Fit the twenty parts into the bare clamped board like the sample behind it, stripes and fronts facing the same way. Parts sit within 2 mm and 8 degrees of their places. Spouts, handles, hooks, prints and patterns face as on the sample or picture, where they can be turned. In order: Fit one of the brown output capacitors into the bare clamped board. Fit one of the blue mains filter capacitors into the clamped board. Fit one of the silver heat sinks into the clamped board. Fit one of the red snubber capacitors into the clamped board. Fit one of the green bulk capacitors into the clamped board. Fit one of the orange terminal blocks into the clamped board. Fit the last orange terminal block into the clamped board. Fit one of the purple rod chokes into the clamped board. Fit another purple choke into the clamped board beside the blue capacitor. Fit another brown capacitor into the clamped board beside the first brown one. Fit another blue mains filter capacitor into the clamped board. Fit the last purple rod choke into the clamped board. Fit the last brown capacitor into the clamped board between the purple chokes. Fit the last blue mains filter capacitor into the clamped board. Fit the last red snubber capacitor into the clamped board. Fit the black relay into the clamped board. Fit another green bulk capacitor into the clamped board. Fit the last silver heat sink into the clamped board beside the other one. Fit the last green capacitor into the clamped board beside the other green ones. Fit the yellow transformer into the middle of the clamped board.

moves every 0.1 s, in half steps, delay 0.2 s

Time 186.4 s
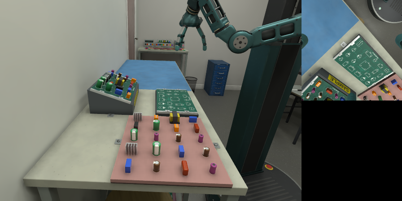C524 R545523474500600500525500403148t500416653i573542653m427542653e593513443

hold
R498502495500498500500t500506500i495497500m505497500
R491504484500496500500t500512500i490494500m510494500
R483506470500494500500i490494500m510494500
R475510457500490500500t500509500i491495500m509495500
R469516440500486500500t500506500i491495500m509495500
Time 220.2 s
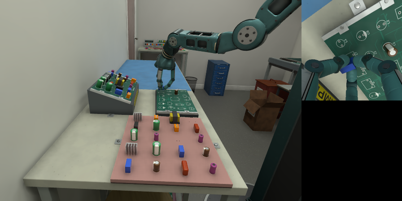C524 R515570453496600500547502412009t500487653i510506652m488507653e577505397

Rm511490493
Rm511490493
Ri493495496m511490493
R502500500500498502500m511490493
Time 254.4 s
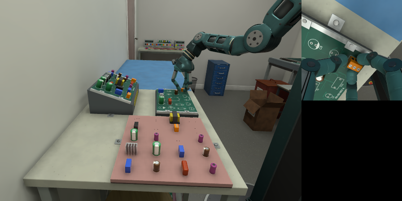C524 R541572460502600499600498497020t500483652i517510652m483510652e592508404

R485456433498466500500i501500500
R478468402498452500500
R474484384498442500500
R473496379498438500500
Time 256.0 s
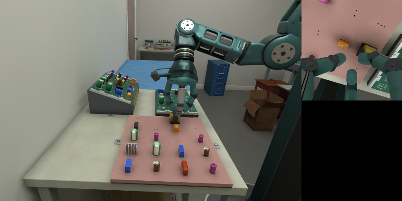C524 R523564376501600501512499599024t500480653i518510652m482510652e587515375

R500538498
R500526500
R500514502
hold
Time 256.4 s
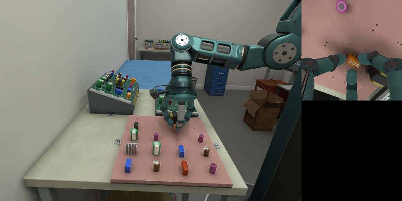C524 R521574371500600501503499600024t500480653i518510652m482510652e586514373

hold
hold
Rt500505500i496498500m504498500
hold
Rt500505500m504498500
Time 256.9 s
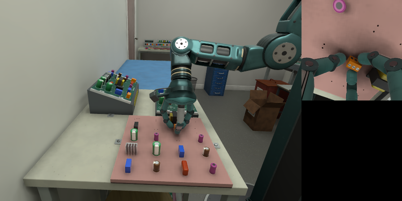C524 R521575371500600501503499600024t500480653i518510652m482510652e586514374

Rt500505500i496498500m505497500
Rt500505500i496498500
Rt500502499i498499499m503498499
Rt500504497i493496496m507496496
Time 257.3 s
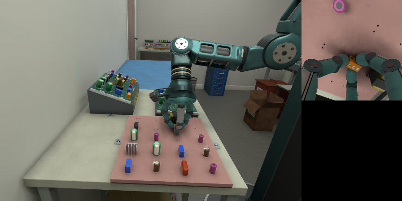C524 R521575371500600501503499600015t500486653i515508653m486508653e586514374

Rt500507495i489494493m511494493
R500492500t500508496m511494493
R500480500
R502468502499492508500
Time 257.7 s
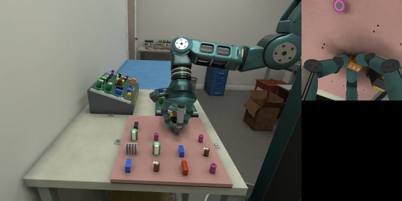C524 R521575371500600501503499600012t500487652i513508652m487507652e586514374

R507460509501478520500
R512462514506466531500
R517474518512460541500
R517486522516452544500
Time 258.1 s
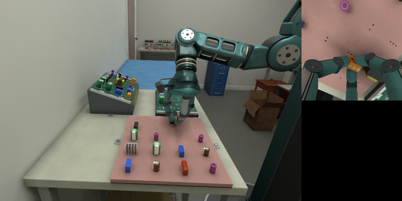C524 R522568372489599501492498600012t500487652i513508652m487507652e589516373

R517492524524446541500
R518498526531444534500
R516502526536444529500
R516502526542444525500
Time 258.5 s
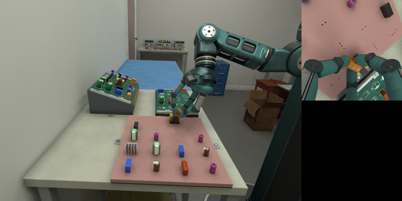C524 R525565377458591505459477588012t500487652i513508652m487507652e603519371

R516500528547444518500
R516500528548444510500
R518502528551446501500
R516500530550446495500
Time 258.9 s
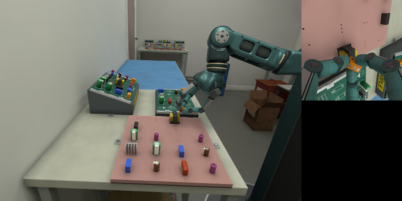C524 R529565385439579510432442546012t500487652i513508652m487507652e614520367

R514500530549446487500
R514500530548446481500
R514498530543446476500
R514498530538444471500
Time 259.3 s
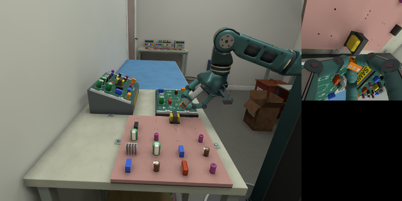C524 R532565391440579514420439499012t500487652i513508652m487507652e616520367

R514500530534444465500t500506497m511495494
R512500529527444460500m511495494
R510498529518444457500m511495494
R512498529510442456500m511495494
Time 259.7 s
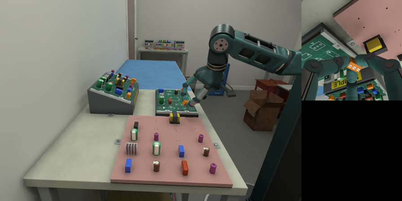C524 R536565398456589512422470445012t500487652i513508652m487507652e610520368

R512500529504440457500m511495494
R512500529500438460500m511496494
R512500529495438464500m511496494
R512504527492440473500m511496494
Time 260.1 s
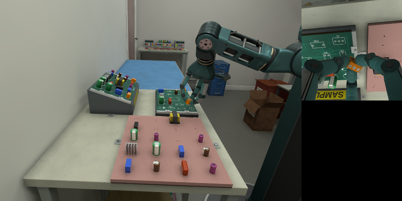C524 R538565403480598504445492417012t500487652i513508652m487507652e604519370

R511510523494446483500m511496495
R511514519497454492500m511496495
R510520515500466498500i489495495m511496495
R507524507500480500500i489495495m511496494
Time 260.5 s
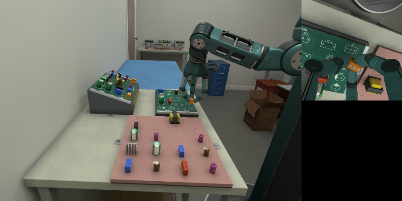C524 R542567409499600494488494401012t500487652i513508652m487507652e601518372

R502524502500492500500i489495495m511496494
R500518500i489495494m511496494
Ri489495494m511496494
Ri489495494m511496494
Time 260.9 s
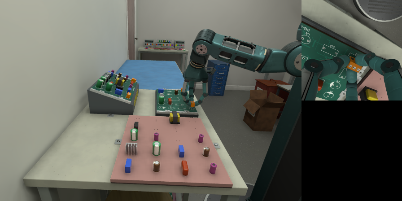C524 R542571411500600494497494400012t500487652i513508652m487507652e603519372

Ri489495494m511496494
Ri489495495m511496495
R500500498504500499500i489495495m511496495
R498500498508500499500i489495495m511496495
R498502498508502499500i489495494m512496494
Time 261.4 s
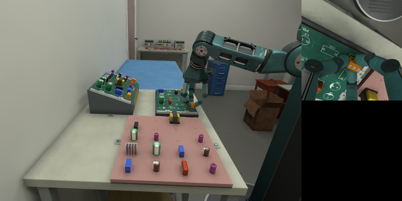C524 R543572410500600494497494400012t500487652i513508652m487507652e603519372

R500508498i489495494m512496494
R502510498i489495494m512496494
R500510500i489495494m512496494
R500508500i489496494m512496494
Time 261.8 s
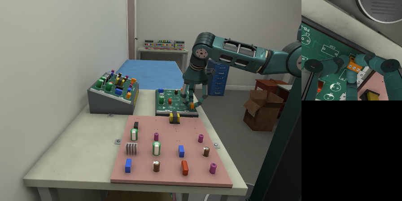C524 R542573410501600499496499400012t500487652i513508652m487507652e603519371

Ri489496494m512496494
Ri489496495m512496495
Ri489496495m512496495
Ri489496495m512496495
Rt500503499i494498498m506498498
R500500500t500501500i499500500m500500499
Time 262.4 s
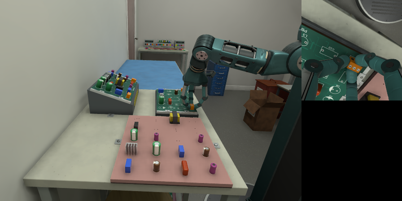C524 R542574410500600499496499400012t500487652i514508652m487507652e603519371

Rt500499500i501500500m499500500
Rt500498500i501501500m499501500
Rt500497500i502501500m498501500
hold
Ri501501499
Rt500498500
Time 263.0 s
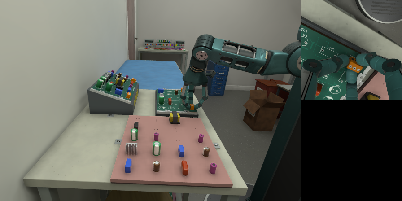C524 R542574410500600499496499400016t500485652i515509652m485508652e603519371

Rt500498500i500500501
Rt500498500i500500501
Ri500500501
Rt500499500m499500500
R500494500
R500482500
R499468494500496500500
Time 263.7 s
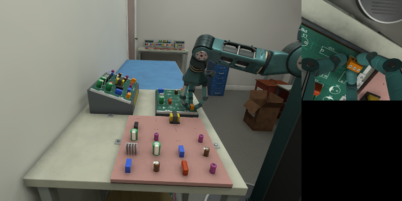C524 R542573410500600499496499400021t500481652i516509652m484509652e603519371

R498456486500492500500
R497454464500480500500
R495458434500462500500
R493470408500448500500
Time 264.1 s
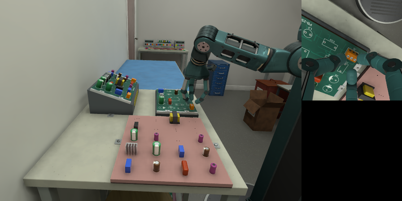C524 R542566408500600499501499400021t500481652i516509652m484510652e604519371

R491484394500440500500
R489496389500436500500
R488500387498436500500
R489506392498438500500
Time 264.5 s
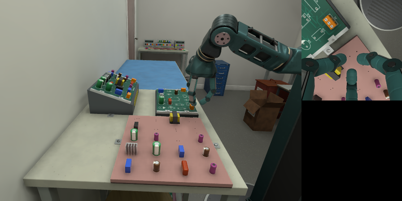C524 R540560387501600500540500408021t500481652i516509652m483510652e610520367

R491514402498444500500
R491524418498454500500
R493536436498464500500
R496542458498476500500
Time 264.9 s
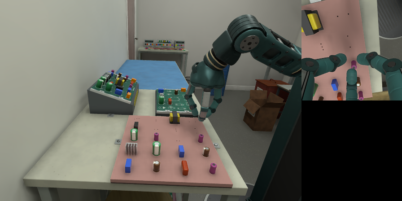C524 R538563363501600501578500438021t500481652i516509652m483510652e614520367

R497542480498488500500
R499536494
R500526498
R500516500
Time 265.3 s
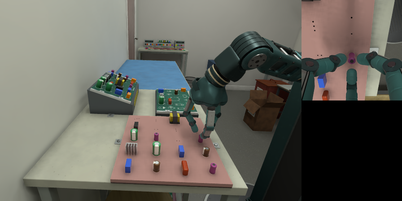C524 R537572357501600500585500447021t500481652i516509652m483510652e615520367

hold
hold
hold
Rt500504500i496498500m504498500
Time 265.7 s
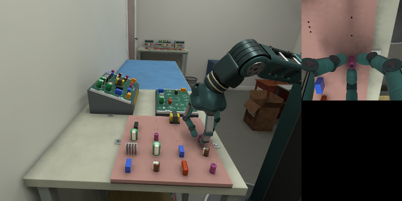C524 R537574357501600500585500447021t500481652i516509652m483510652e615520367

hold
Rt500504500i496498500
Rt500504500i496497500m504498500
Rt500504500i496498500m504498500
Rt500504500i499500500m500500501
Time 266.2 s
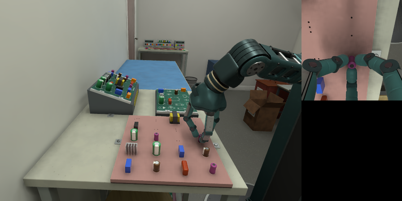C524 R537574357500600500585500447013t500486652i513507653m487508652e615520367

Rt500502499i496498498m504498498
Rt500505497i492495495m508495495
Rt500508495i488493492m512493492
Ri489494493m511494493
R500494500t500507496m510494494
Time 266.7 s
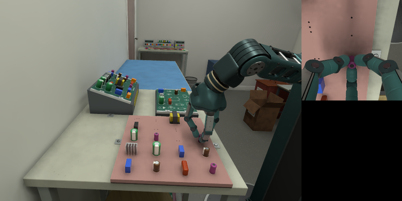C524 R537574357501600500585500447010t500487652i511507652m488507652e615520367

R500482500
R499468510500504500500
R498456527500510500500i490494495
R497454553500522500500
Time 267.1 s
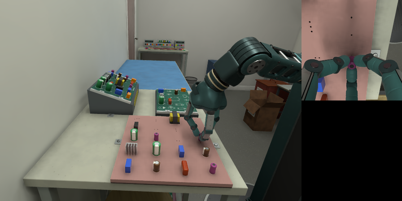C524 R537572357501600500585500447009t500487652i511506652m488507652e615520367

R497462581500536500500
R496476602500546500500
R495490614500550500500
R494498618502552500500
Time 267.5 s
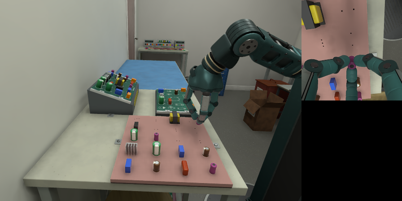C524 R537562371500600499572499430009t500487652i511506652m488507652e612520367

R496500620502552500500
R496500620502552500500
R494502620502554500500
R494500620502554500500
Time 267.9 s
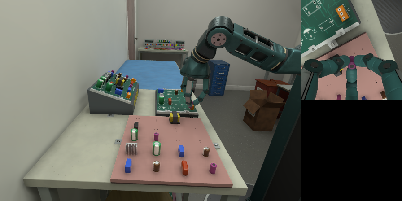C524 R536562397500600499540499408009t500487652i511506652m488507652e604519369

R494500620502552498500
R494500620502552498500
R494500620502552500500
R495502614502550500500
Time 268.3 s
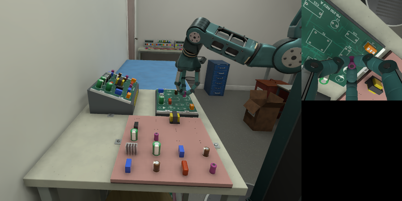C524 R535562423500600499500499400009t500487652i511506652m488507652e591515379

R496502602502546500500
R496506587502540500500
R498512575502532500500
R498518559502526500500
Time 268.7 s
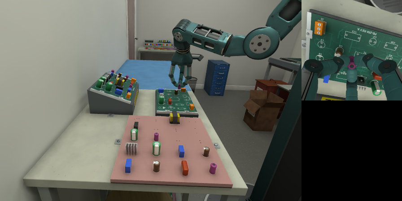C524 R534562445500600499468499405009t500487652i511506652m488507652e582509391

R498526541502518500500
R497526525502510500500
R499524508
R500516500500502500500
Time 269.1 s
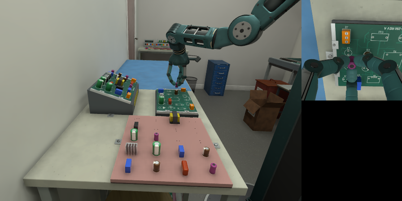C524 R533566458500600499449499414009t500487652i511506652m488507652e574501401

hold
hold
hold
hold
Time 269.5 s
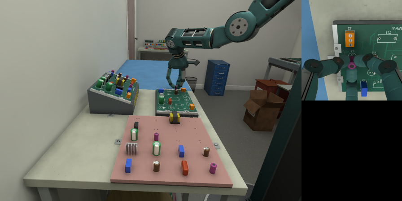C524 R533570459500600499447499415009t500487652i511506652m488507652e573500403

R500502498
R500504498
R500508498
R500508500
R500508500
R500508500
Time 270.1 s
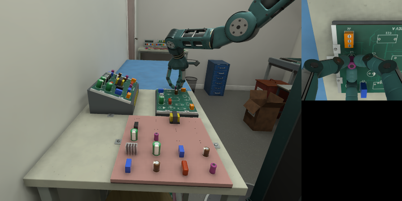C524 R533571459500600499447499415009t500487652i511506652m488507652e573500403

hold
hold
R500502500t500505498i492495496m508496496
Rt500502499i497498499m503499499
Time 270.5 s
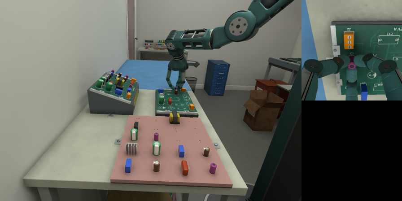C524 R533572459500600499447500415009t500487651i511506652m488507652e572499403

R500500500t500499500i501500500m499500500
Rt500499500i501501500m499501500
Rt500498500i502501500m498501500
R500498500t500498500i502501500
R500486500t500498500m498501500
R499472496i502501500
R495458480500496502500t500498500i502501500
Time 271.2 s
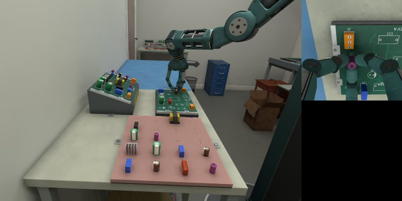C524 R533572459500600499447499415014t500485652i513508653m486508652e573499403

R489450461500492502500
R481456432500486500500
R473466407500482498500m499500500
R469482391500478498500
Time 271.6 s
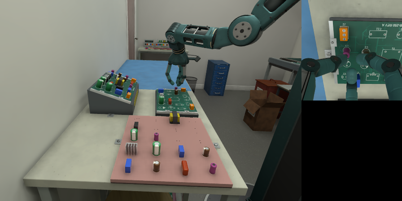C524 R531562453499600500451499413018t500483652i515509652m485509652e576505396

R466494384498476500500
R466500382498476500500t500499501
R466500382500476500500
R466500382500476500500
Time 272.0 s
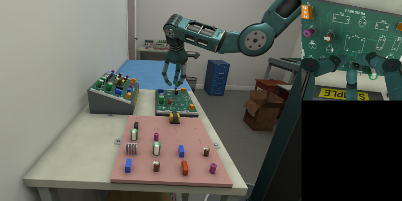C524 R524558429500600500466500406019t500482652i516509653m484509652e578510383

R466502382498478500500
R466500382498478500500
R468500381498476500500
R466500382498476500500
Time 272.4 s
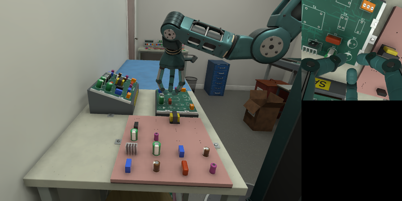C524 R518559406500600500481500402020t500481653i516509653m484509652e578511375

R466502382498476500500
R469508389500478500500
R470518399500480500500
R475532419498484500500
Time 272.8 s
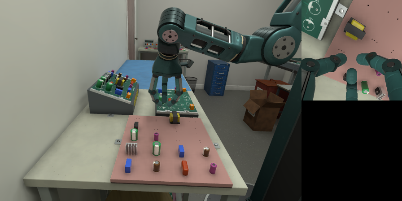C524 R510559379500600500500500400020t500481653i516509653m484509652e575510365

R481542438498488500500
R489546461498492500500
R495544480
R499536492498498502500
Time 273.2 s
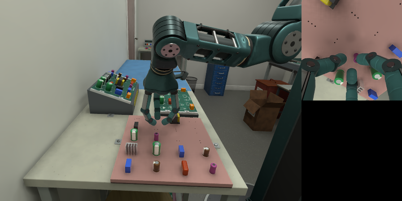C524 R505567360501600500513500401020t500481653i516509653m484509652e571507357

R500524498
R500512500500500500500
hold
hold
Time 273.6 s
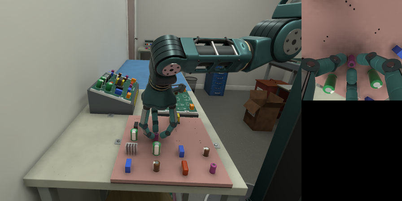C524 R504573358500600500515500401020t500481653i516509653m484509652e570507356

hold
Rt500506500i496497500m504498500
hold
Rt500506500i495497500
Rt500506500i495497500m504498500
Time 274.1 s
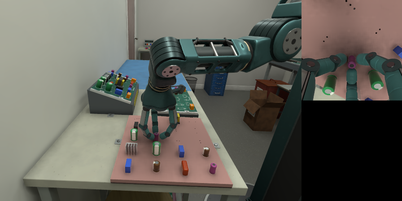C524 R504574358500600500514500401016t500484653i514508653m486508652e570506356

Rt500503499i497498499m502499499
Rt500505497i493496496m506496497
R500502500t500508495i489494493m511494494
Rt500509495i489494493m511494494
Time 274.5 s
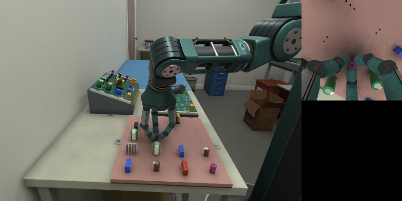C524 R504573358500600500514500401011t500487654i512507654m487507653e570506356

R500494500m511494494
R500482502
R501466510
R501452524
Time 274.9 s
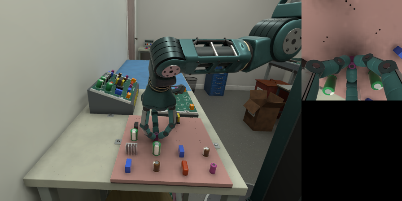C524 R504573358500600500514500401009t500488652i511506652m488507652e570506356

R505450550
R509458580
R510472602
R510486614
